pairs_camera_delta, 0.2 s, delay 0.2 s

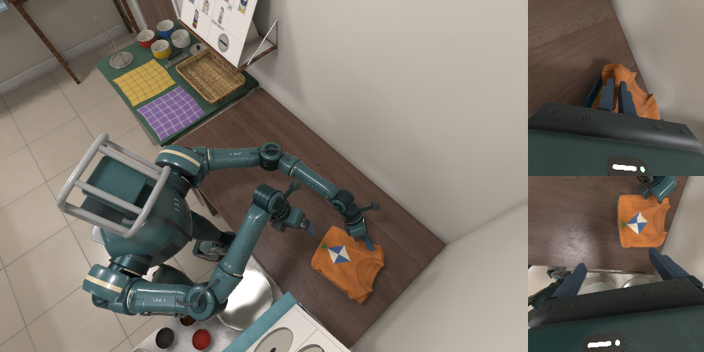R 91 156 910, 39 49 78, 84 17 -52, 110. L 382 249 1061, 55 79 26, -21 44 -87, 10. Base. Camera 1143, -5 -48 -88

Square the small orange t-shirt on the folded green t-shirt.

R: position x=+0 y=+0 z=+0 rotation rx=+0.0 ry=+0.1 rz=+0.1 | L: position x=+1 y=-2 z=-2 rotation rx=-0.7 ry=-0.2 rz=+0.1 grip=+9 | base forward=+0 left=+0 turn_left=+0.0
